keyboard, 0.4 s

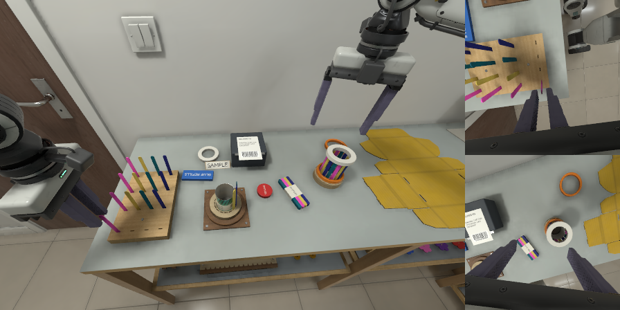R 272 275 381, 0 100 0, 93 0 -36, 108. L -306 387 184, 0 100 -1, 8 -1 -100, 18. Base. Camera 1322, 0 72 70, 100 0 0

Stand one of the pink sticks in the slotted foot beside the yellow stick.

L> x15
